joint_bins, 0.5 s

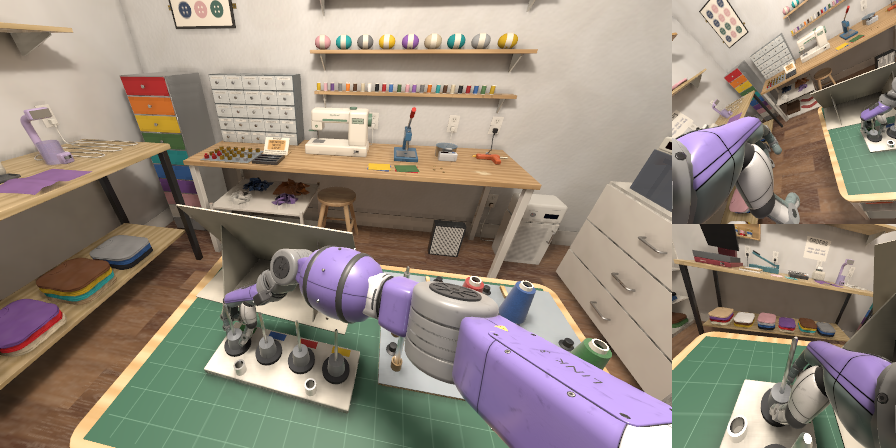R joints 88 5 -78 48 95 -46 -14, 566 124 46, -30 26 -92, 65 76 1, 13, tips 16 27 124, 15 66 124, 7 45 63, -10 43 56. L joints 152 89 -84 108 92 -95 20, 401 418 441, 0 0 -100, -100 0 0, 40, tips 15 -9 116, 15 -84 116, 7 -43 74, -10 -40 66. Torso joints 437. Base. Camera 171 -18 561, 83 -16 -54, -19 -98 0

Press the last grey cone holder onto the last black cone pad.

130 131 127 135 126 127 134 0 128 128 128 128 128 128 128 128 128 128 128 128 128 128 128 129 128 128 128 104 128 128 128 128 128 128 128 128 128 128 128 128 128 128 128 128
